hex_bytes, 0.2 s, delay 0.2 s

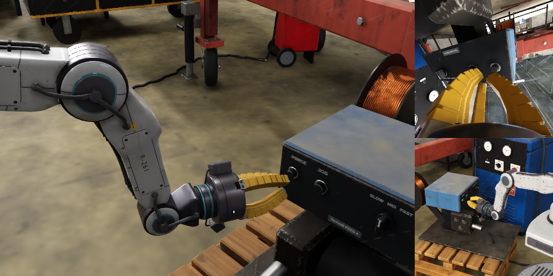R 145 476 645, 94 1 34, -34 0 94, 10. Camera 817, 0 50 87, 100 0 0

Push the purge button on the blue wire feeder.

7AD7846F782E8F3805569
